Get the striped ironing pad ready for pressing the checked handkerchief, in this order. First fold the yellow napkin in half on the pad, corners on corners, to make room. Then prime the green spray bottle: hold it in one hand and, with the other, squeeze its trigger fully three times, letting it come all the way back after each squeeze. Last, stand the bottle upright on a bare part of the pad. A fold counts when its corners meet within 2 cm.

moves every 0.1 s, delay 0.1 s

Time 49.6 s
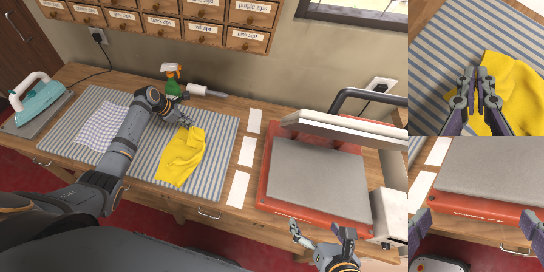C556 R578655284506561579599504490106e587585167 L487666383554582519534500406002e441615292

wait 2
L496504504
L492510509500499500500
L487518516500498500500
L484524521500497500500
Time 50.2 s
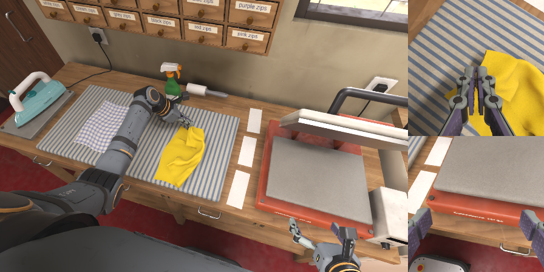C556 R578655284506561579599504490106e587585167 L485669386554582520534500406002e441613295

L482528522501496500500
L482528520501496501500
L484526517501496501500
L486524514
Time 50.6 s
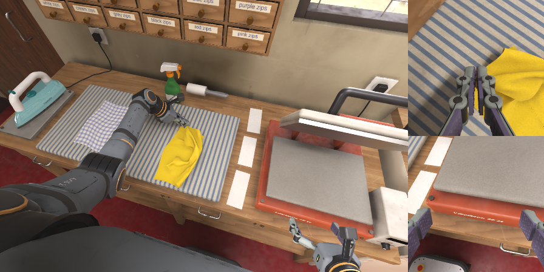C556 R578655284506561579599504490106e587585167 L480679392554582522538500407002e443608302

L490518511
L493513507
L496506504500499501500
hold
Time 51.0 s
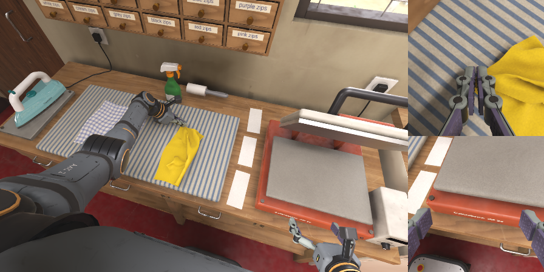C556 R578655284506561579599504490106e587585167 L477684396553582523539500408002e446602309

hold
hold
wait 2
L499499499500500500519
hold
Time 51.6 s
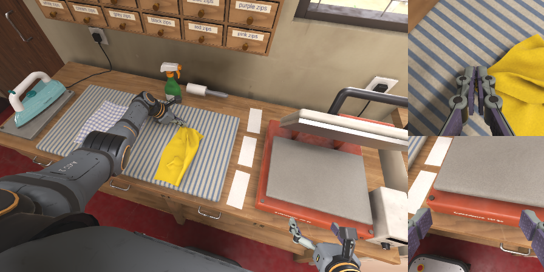C556 R578655284506561579599504490106e587585167 L477684396552582523539500408002e446601310

hold
hold
hold
hold
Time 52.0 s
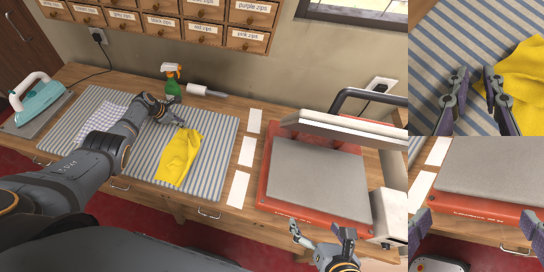C556 R578655284506561579599504490106e587585167 L477684396552582523539500408021e446601310

L500498499
L500494499
L500488498
L499477497
L498469493501499500503
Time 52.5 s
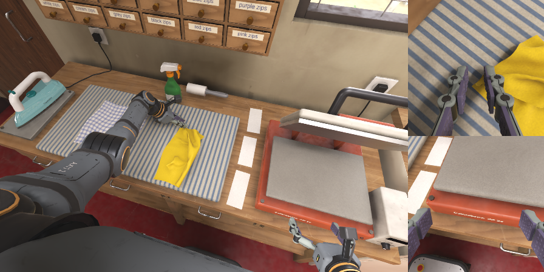C556 R578655284506561579599504490106e587585167 L477682396552582523540500408021e444604307

L493466483
L488470469500498499507
L481477453500498499500
L477484439499497499505
